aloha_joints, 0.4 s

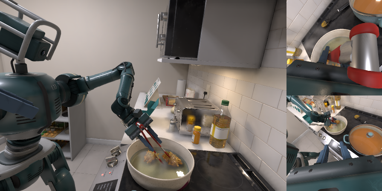R joints 141 74 -107 110 -41 68 -28, 401 -213 369, 30 73 -61, 93 -37 1, 36. L joints 118 33 -124 114 -132 59 49, 565 129 146, 78 -2 -63, -49 -65 -58, 32. Torso joints 424. Base. Camera 691 -378 470, -34 91 -24, 93 36 6
[2.058, 0.576, -2.170, 1.986, -2.308, 1.027, 0.862, 0.29, 2.466, 1.288, -1.871, 1.914, -0.718, 1.194, -0.492, 0.32, 0.424, 0.000, 0.000, 0.000]

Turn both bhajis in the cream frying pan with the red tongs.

[2.054, 0.574, -2.173, 1.982, -2.316, 1.029, 0.859, 0.20, 2.466, 1.288, -1.871, 1.914, -0.718, 1.194, -0.491, 0.32, 0.424, 0.000, 0.000, 0.000]
